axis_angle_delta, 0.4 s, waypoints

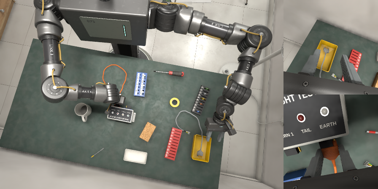R 416 30 829, 0 0 -100, -12 -99 0, 34. L 584 557 1037, 71 6 -70, 7 -100 0, 46. Base. Camera 555 191 1944, -17 -1 -98, -9 100 0

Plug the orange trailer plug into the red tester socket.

right position: -0.1 0.0 0.1; rotation: -0.59 0.52 -0.62 0.2; gripper: 6.0
left position: -0.1 0.0 0.0
base: 0.0 0.0 0.0
